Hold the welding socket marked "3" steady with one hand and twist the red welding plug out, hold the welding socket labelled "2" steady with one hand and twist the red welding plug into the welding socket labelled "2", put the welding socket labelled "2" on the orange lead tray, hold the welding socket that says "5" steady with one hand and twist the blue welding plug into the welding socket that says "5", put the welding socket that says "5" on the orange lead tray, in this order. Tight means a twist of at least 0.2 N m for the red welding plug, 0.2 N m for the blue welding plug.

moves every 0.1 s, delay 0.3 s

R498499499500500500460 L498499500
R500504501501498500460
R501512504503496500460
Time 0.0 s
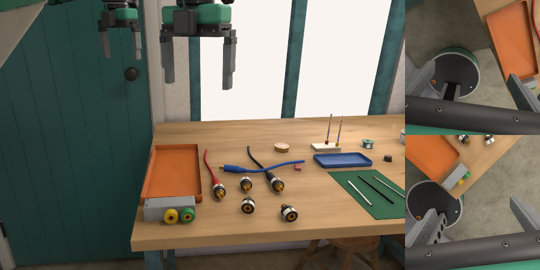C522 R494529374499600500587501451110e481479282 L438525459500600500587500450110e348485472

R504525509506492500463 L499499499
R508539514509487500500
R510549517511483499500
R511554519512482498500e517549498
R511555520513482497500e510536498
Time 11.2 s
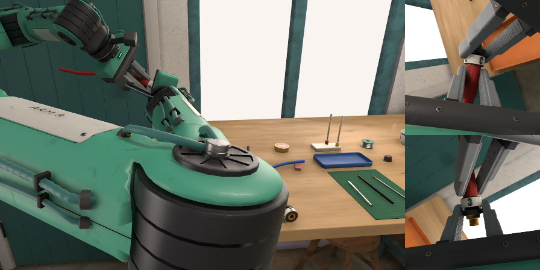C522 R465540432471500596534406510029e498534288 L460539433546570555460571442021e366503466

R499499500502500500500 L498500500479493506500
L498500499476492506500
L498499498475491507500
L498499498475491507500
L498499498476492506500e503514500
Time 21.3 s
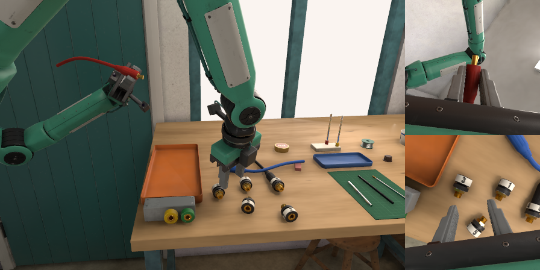C522 R515589393496596528564481574045e482459340 L453532430547460421540430559021e346592454

R515495493488460492500e516519482
R515496492487460494500e520525480
R516499492486461496500e518524490
R516501492486461498500e513519505
R514502493486461500500
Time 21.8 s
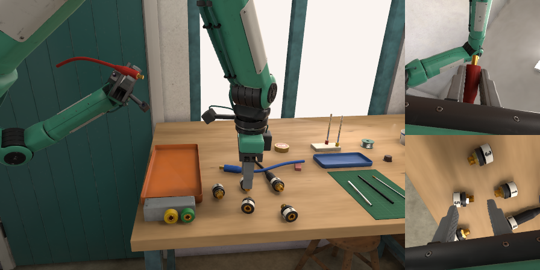C522 R524587390500600504493496600045e489466331 L453532430547460421540429559021e346592454

R514503493486460502500
R514503493485460504500
R514504492485461506500
R514503493485462508500
R514503493484462510500
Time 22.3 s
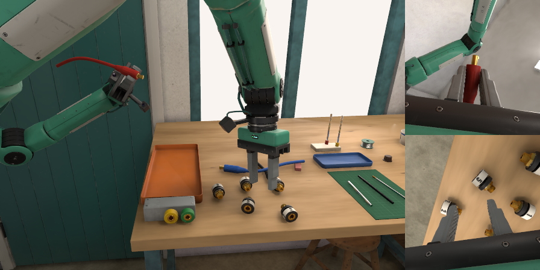C522 R532589386504598479427517567045e494474336 L453532430547460421540429559021e346592454

R514503493484463512500
R513502493485466513500
R511501494488472511500
R507500497492481507500
R503500497495489504500
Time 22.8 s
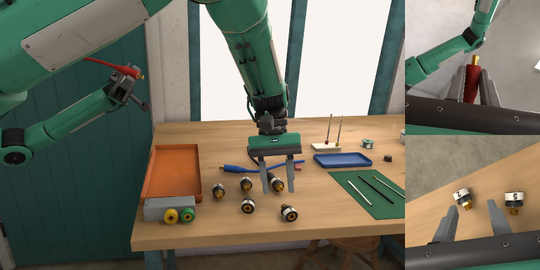C522 R541591382507590456400508500045e497482346 L453532430547460421540429559021e346592454

R500499499498496502500
hold
hold
hold
R499502498
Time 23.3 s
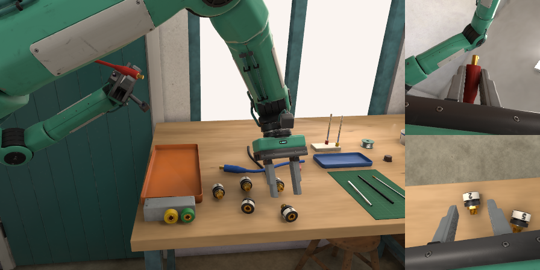C522 R543592381509587451402500481045e498484349 L453532430547460421540429559021e346592454

R500507496
R501513494
R501517493
R500518493
R500515494
R499510496
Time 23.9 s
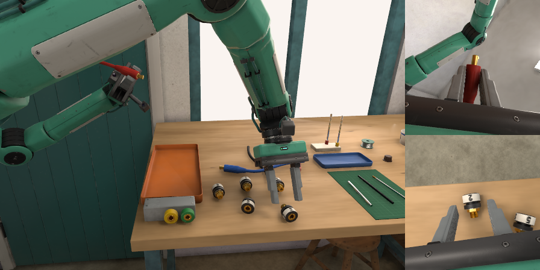C522 R544598379509587451402500481045e499487349 L453532430547460421540429559021e346592454

R499504498
R499501499
hold
hold
R498498500500500500460
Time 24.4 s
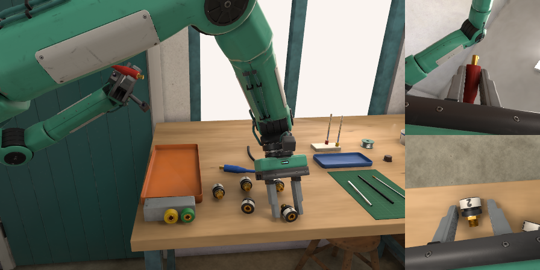C522 R544603378509587451402500481045e500490350 L453532430547460421540429559021e346592454

R498498499500500500460
R499498499500500499468
hold
R499498500500500500500
hold
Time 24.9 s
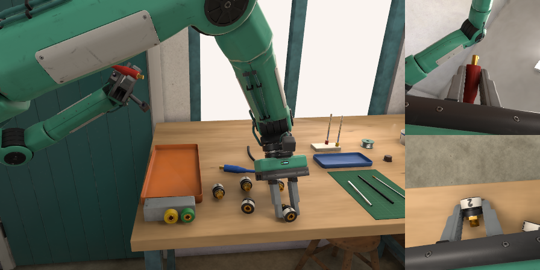C522 R544603378509587451402500481029e500490350 L453532430547460421540429559021e346592454

hold
R498493500 L499504503502501497500
R498486500 L501511508504501493500
R496478503501502499500 L503521515508501488500
R491472506503506499500 L505530521511501484500
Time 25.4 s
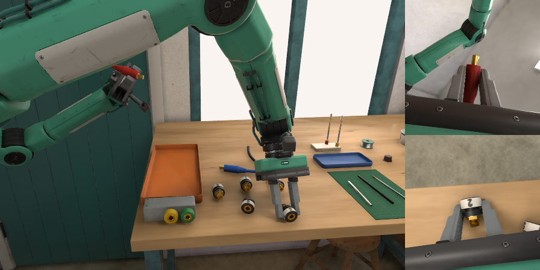C522 R544602378509587451402500481029e500490349 L453533431546460420539428558021e346592453

R482470515505512498500 L506534523512501482500
R474471523508519498500 L506534522512501482500
R466475532510526498500 L505525516510501486500
R461478536512530498500e499496491 L503515510506500491500
R458478539512533499500e500498490 L500507505503500496500
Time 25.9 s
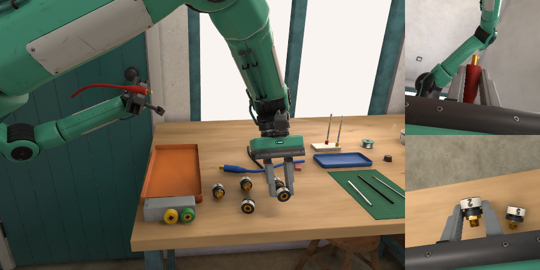C522 R537589384504590457400503498029e497481345 L457548442533464413516411542021e355586452

R458478539511533500500
R458478540509533502500
R457478541509534503500e498496500
R458478539508533505500e501501497
R459477539507534506500e499498501
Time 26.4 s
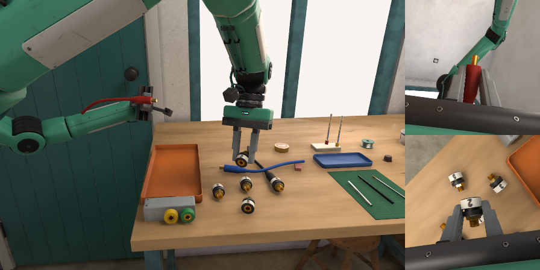C522 R516578405486596478416500555029e494476343 L458553445530467410509408537021e358582453

R459477539505533508500e497496506
R458477540504533509500e500501504
R458477540504533511500e500502505
R458478539503532512500e498499507
R460481534502529512500e502503505
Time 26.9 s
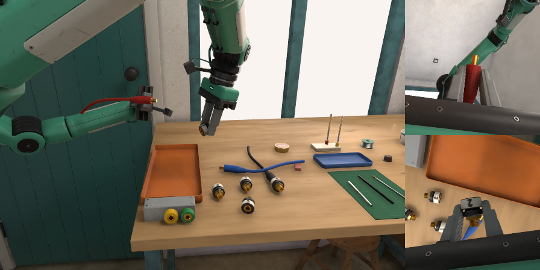C522 R494566426469595502465486592029e493474342 L458553445530467410509408537021e358582453

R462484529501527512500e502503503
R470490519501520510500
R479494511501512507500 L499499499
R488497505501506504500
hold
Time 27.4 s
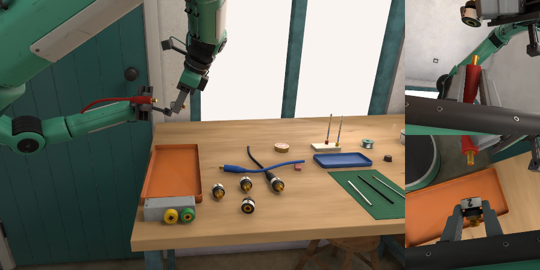C522 R475558442456587523517483597029e492473344 L458553445530467410509408537021e358582453

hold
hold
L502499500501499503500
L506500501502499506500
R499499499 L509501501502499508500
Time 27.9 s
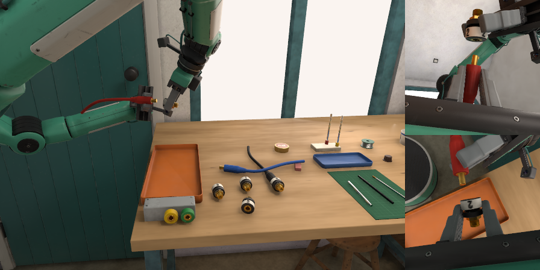C522 R472557444454585526523483596029e492473344 L458553445530467410509408537021e358582453

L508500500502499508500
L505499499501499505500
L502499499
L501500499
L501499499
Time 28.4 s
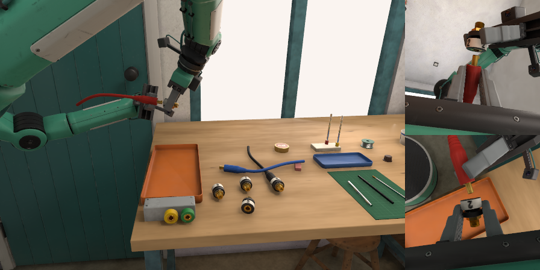C522 R473557443454585526523483596029e492473344 L462554445535473410519408535021e359579455

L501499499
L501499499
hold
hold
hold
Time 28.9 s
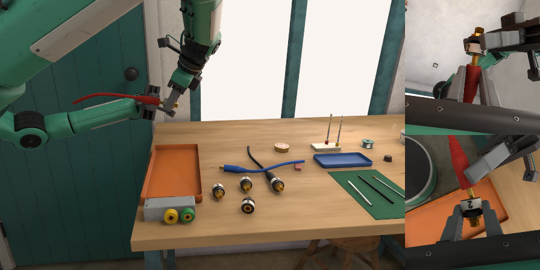C522 R473557443455585526523483596029e492473344 L463554445535473410520408535021e361578454

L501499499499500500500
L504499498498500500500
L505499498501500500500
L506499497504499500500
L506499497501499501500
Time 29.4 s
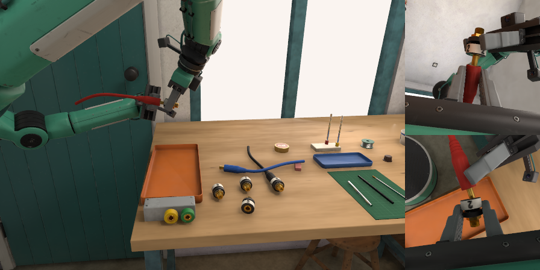C522 R473557443455585526523483596029e492473343 L464554445534472410519409536021e362577454

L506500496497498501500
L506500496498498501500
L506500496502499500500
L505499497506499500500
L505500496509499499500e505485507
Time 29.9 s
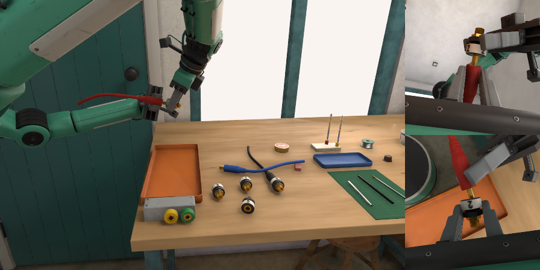C522 R474557443456586526523483596029e492472343 L465554445534472410519409536021e363576453

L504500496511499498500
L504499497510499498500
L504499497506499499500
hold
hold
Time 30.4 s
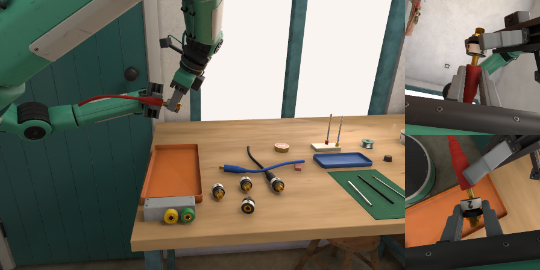C522 R475557443457586527524482596029e492472343 L465554445531484406517404522021e364570457

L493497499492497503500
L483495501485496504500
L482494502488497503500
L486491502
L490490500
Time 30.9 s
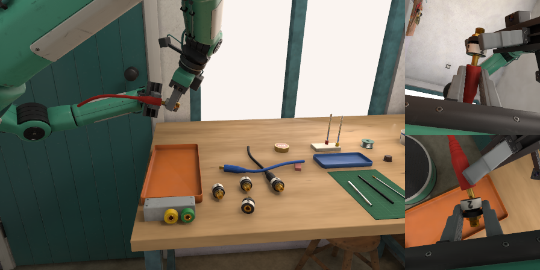C522 R473557443455585526523483596029e492473344 L463554445534477409519407531021e360577456

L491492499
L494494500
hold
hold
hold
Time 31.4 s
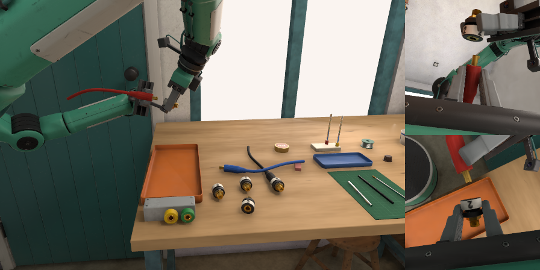C522 R472557443454585526523483596029e492473344 L458550446535474410520408534021e355581457

L498499499
hold
hold
R497499502501495502500
R495498505502490504500
R494499506503488505500
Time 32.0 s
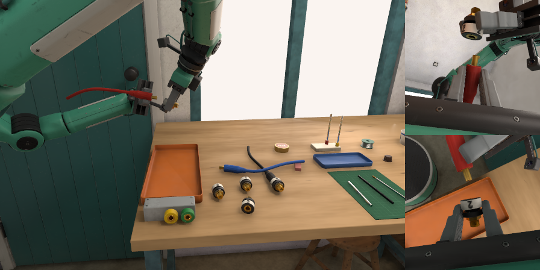C522 R472557443454585526523483596029e492473344 L458550446535474410520408534021e355581457

R494499505503488505500
hold
hold
R498498499500500500500
hold
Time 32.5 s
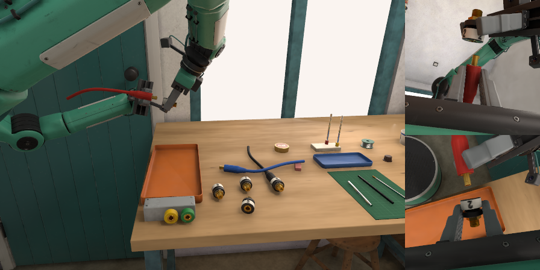C522 R471557446444580520507480598029e495479348 L458550446535474410520408534021e355581457

L499499500
R499499500 L501502500
L504504500
L505505500
L505505499
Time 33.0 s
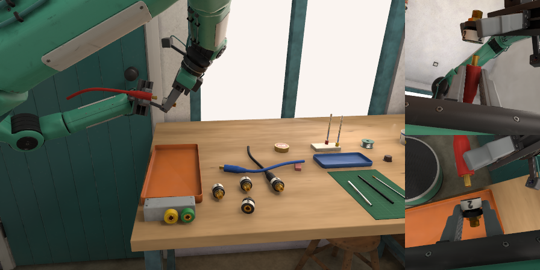C522 R471557446444580520507480598029e495479348 L458551446535474410520408534021e356581457

L503503499
L502501499
L501500500
L501499500
L501499499
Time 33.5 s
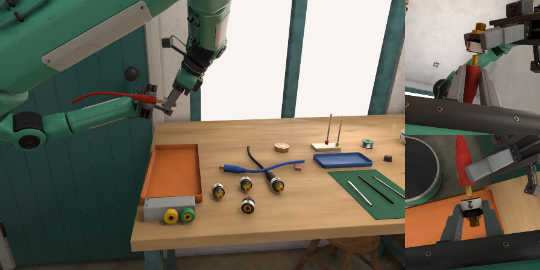C522 R471557446444580520507480598029e495479348 L461553446535474410520408534021e358579456

L501499499
hold
L499499499
hold
hold
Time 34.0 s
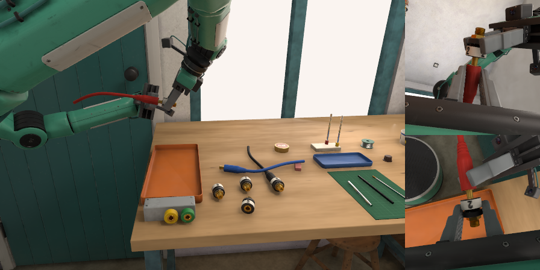C522 R471557446444580520507480598029e495479348 L462554446535474410520408534021e360578455

L501499499499500500500
L503499499498500500500
L504500499501500500500
L503500499504501500500
L502500499501500500500
L502500499497499501500
L501499499
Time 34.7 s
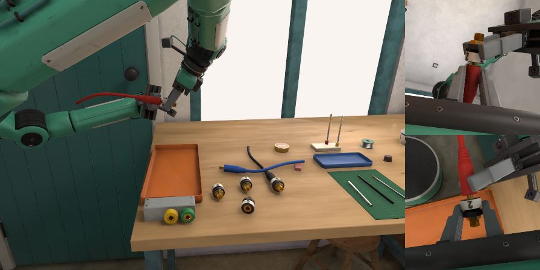C522 R471557446444580520507480598029e495479348 L464554446535475410520408533021e362576455

L501499499501501500500
L500499499506502500500
L499499499509502500500
L499499499510502500500
L499500499510502500500
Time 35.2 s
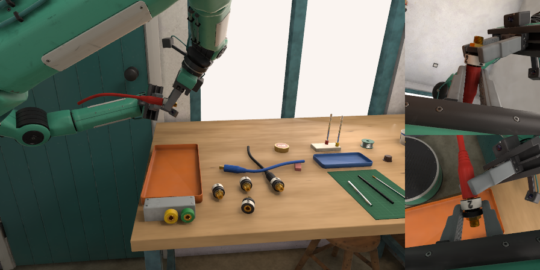C522 R471557446444581521507480598029e495479348 L466554446534476409520407532021e363574455

hold
hold
L499499499
L499499499501500501500
hold
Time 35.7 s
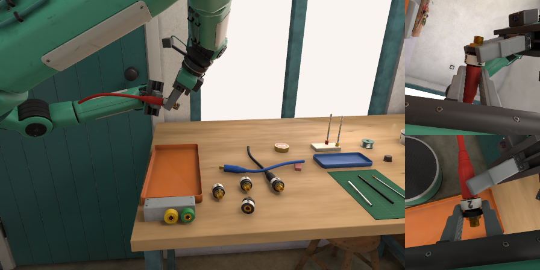C522 R471557446444581521507480598029e495479348 L465554446532487406520404520021e364569457

hold
hold
L499499499507501500500
L498499499513503500500
L497499499517503500500
L497500499518504500500e504473510
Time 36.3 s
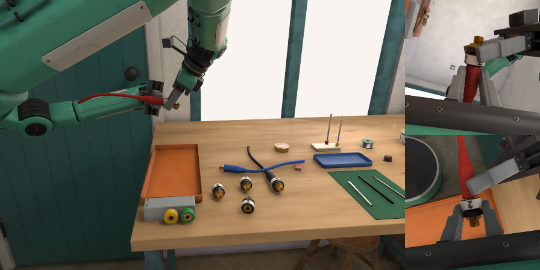C522 R471557446444580521507480598029e495479348 L465554446531489406520404518021e365568458

L497499499518504500500
R498498500 L497499499517504500510
L498500499511503500507
L498499499504501500500
hold
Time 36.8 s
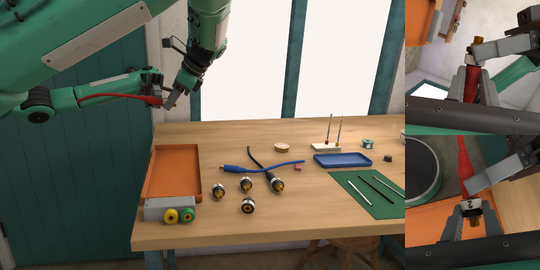C522 R471557446444580520507480598029e495479348 L465554446525519405520403486021e366557463

L498499500500499499500
L499499499501495498500
L499499498502489497500
L498498499503487497500
L498499500502487497500
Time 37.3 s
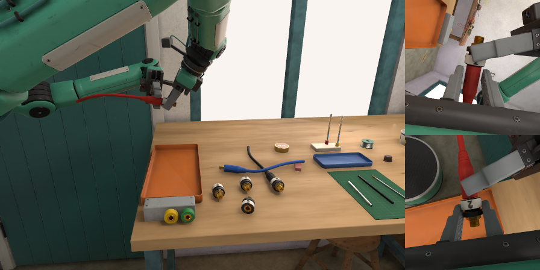C522 R471557446444580520507480598029e495479348 L465555446525525407519404479028e364557464

L499499499501492498500
L498499499
hold
L499499500500500500472
hold
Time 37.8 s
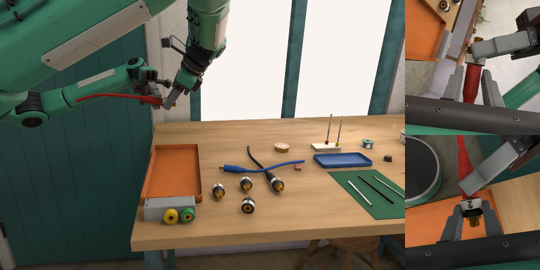C522 R470557446444581520507480598029e495479348 L465555446543527414519404479028e355565468

L498498499
hold
hold
hold
hold
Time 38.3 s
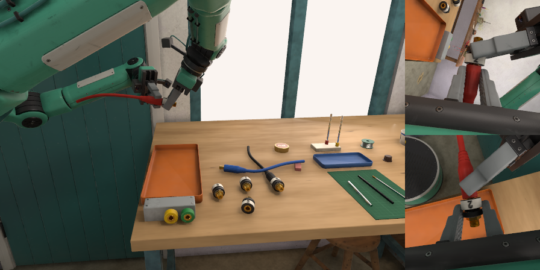C522 R471557446444580520507480598029e495479348 L465555446543527414519404479021e355565468

L498499499508502499500
L498499500516503499500
L498499499521505499500
L498500499524505499500
L498500500525506499500e504469508
L498500500526506499500
L498499500526506499500
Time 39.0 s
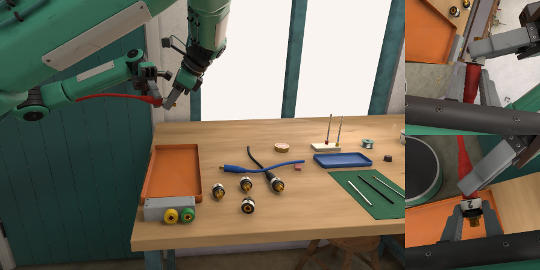C522 R471557446444580520507480598029e495479348 L465555446539547421517412456021e357556471

L498499500526506499500
L498499500525506499500
L498499500525506499500
L498499500526506499500
L498499500526506499500
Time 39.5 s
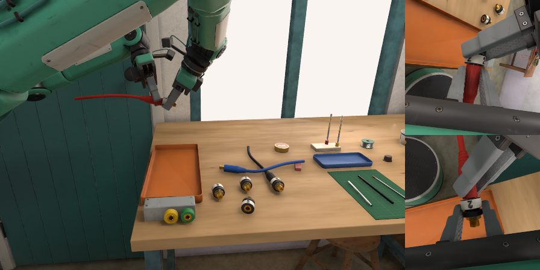C522 R471557446444580520507480598029e495479348 L465555446533580450510444418021e359541474

L498499499525506499500
L498499500526506499500
L498499500526506499500
L498499499525506500500e506475495
L498499499525506500500
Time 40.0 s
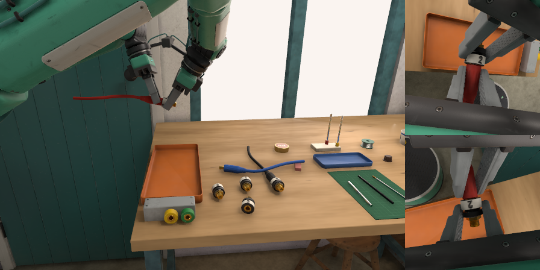C522 R471557446444580520507480598029e495479348 L465555447531594490500489401021e361528473

L498498499525506500500
L498499499526506500500
L498498499526506500500
L498499499525506500500
L498499499525506500500
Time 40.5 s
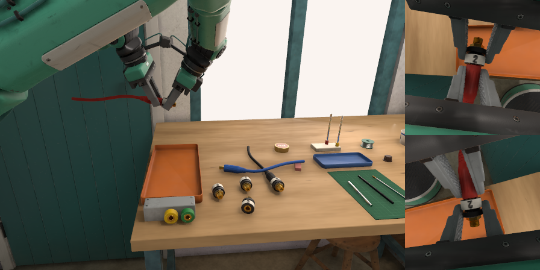C522 R470557446444580520507480598029e495479348 L465555447533589532491537408021e365516470

L498498499525506500500
L498498499525506500500
L499499498522505500500
L498499498518504500500
R499498500500500500500 L498499498516504501500e507490489
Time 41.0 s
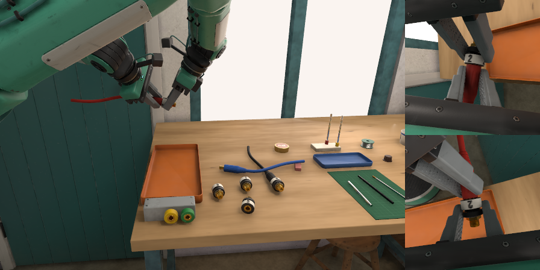C522 R470557446444580520507480598029e495479348 L465555448539564566483576437021e369508465

L498498498515504501500
L497498498510503500500
L496499497
hold
L497499498500500501500
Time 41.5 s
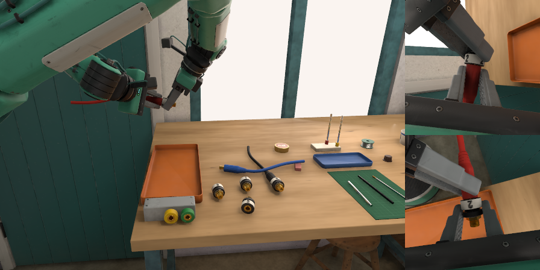C522 R470557446444580521507479598029e495479347 L465555448544540580480591465021e372503460

hold
hold
R501499500 L497499498505501500500
L497499498510502500500
L497499497508502500500
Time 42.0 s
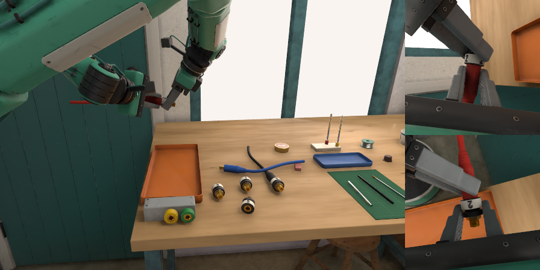C522 R470557446443580521506479598029e496479348 L465554448545539580480592466021e372503460

hold
L497499498
hold
hold
hold
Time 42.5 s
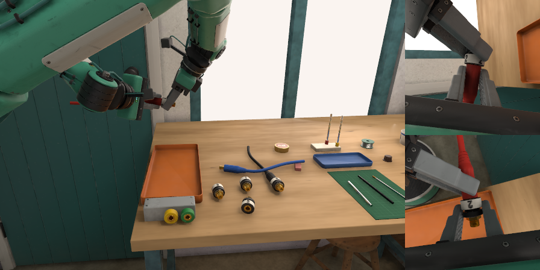C522 R470557446443580521506479598029e496479347 L465554448547532583480595475021e373502458

hold
R499499499500500500500
hold
L498499498501500500500
hold
R499499500500500500500
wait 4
R499499499500500500515
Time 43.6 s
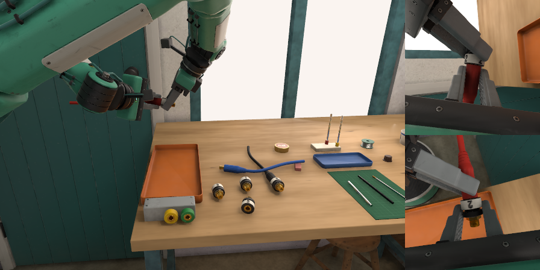C522 R470557446443579522506478597029e496480347 L465554448546531583480595476021e374502458

hold
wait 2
R502497500499500499500
R508495499498500499500
R517492496 L499500498498502500500
R526490492 L500502495495505500500
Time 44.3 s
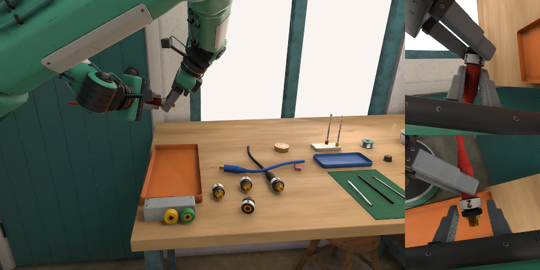C522 R470557446443580521506479597044e496479347 L464555448547531583479595476021e374502458

R534490488 L503505489490510501500
R538492483 L505508483485515502500
R535495482 L506510479481520503500
R526498485 L506511476478523504500
R514499490 L506512474477524506500e477515524
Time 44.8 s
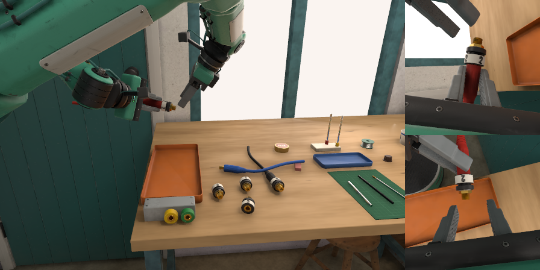C522 R486553441444580520506479598044e497481343 L466557443557543570474590466021e369504463

R504499496 L505512473478524509500e482515518
L504512472478525511500e486515514
Re501504503 L502511471478525512500
L501510473480524513500
R499499499 L501510473482524515500
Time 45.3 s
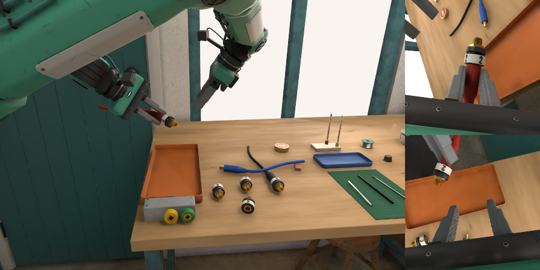C522 R494553437444580520506480598044e498482340 L470564430568571519444567451021e359511474

L501509473483524517500
L499509473484524519500
L497510475486524519500
L497511476489523519500
L496514480491520517500
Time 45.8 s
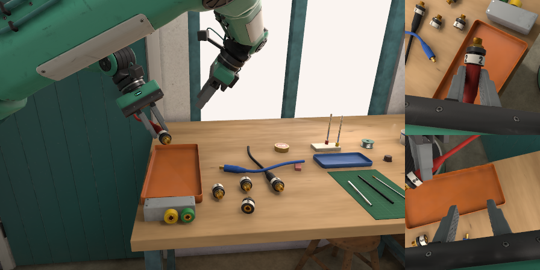C522 R494553437444580520506480598044e498483340 L471570416541585467411530466021e364523472

L496521485494515513500
L497528492497509508500
L498533496
L498530499e502515494
L499521500e501510496
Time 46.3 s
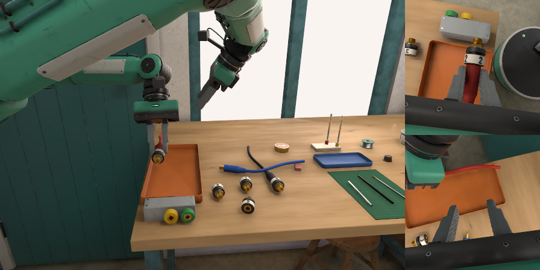C522 R494553437444580520506480598044e498483340 L470581407503585447400500494021e377535457

L499511500e503505496
L498504499500500500500
L498500500
hold
hold
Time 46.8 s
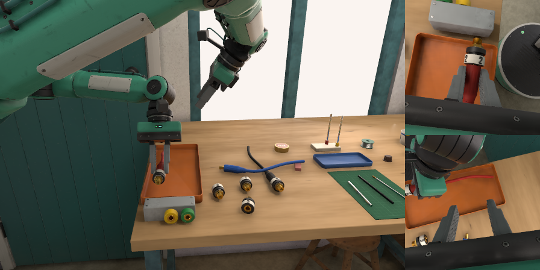C522 R494553437444580520506480598044e498483340 L470591406502585447400500495021e378540456

L499498500
hold
L499501503
L498504506
L498508511
L499511514
L499513516
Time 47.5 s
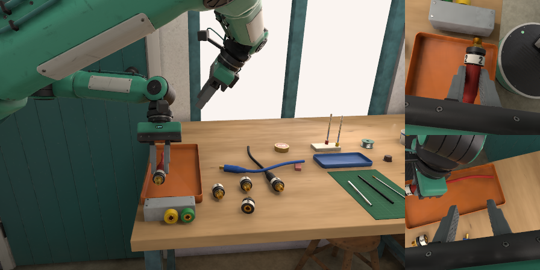C522 R494553437444580520506480598044e498483340 L470592407502585447400500495021e377541456

L499513514
L498511509
L498509505
L499505502
L499503500
